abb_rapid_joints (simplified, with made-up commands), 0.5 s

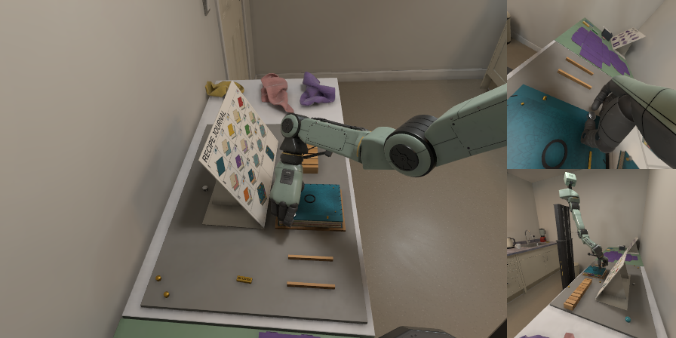R joints 42 35 43 34 -98 -121, 530 -262 47, 1 3 -100, 21 98 3, 11, tips 22 35 129, 23 78 130, 8 52 89, -13 49 79. Torso joints 829. Base. Camera 499 372 817, 15 -73 -67, -99 -12 -8
MoveAbsJ [41.8,35.0,42.8,33.7,-97.6,-121.1], v10, fine, tool0;
g_MoveTo 11.4;
Set_thumb [22.1,34.7,128.6];
Set_index [23.4,78.3,130.3];
Set_middle [8.2,52.0,89.2];
Set_ring [-13.3,48.7,79.3];
Set_torso [828.5];
Set_base [0.0,0.0,0.0];

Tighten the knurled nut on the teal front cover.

MoveAbsJ [41.7,35.3,42.1,33.3,-97.5,-120.9], v10, fine, tool0;
g_MoveTo 6.6;
Set_thumb [22.1,38.7,128.6];
Set_index [23.4,73.3,130.3];
Set_middle [8.2,52.0,88.9];
Set_ring [-13.3,48.0,78.9];
